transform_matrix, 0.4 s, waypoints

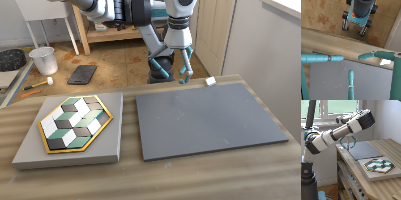R 386 19 31, 0 -1 -100, 20 98 -1, 49, tips 0 -31 168, 27 15 169, -27 15 169. Base. Camera 994 -83 458, -77 1 -63, 5 100 -5
matrix: -0.980 0.201 0.004 0.386 0.201 0.980 -0.009 0.019 -0.006 -0.008 -1.000 0.031; gripper: 0.049; thumb: 0.000 -0.031 0.168; index: 0.027 0.015 0.169; middle: -0.027 0.015 0.169
base: 0.000 0.000 0.000

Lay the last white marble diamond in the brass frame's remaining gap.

matrix: -0.999 0.046 0.001 0.353 0.046 0.999 0.004 0.153 -0.001 0.004 -1.000 0.006
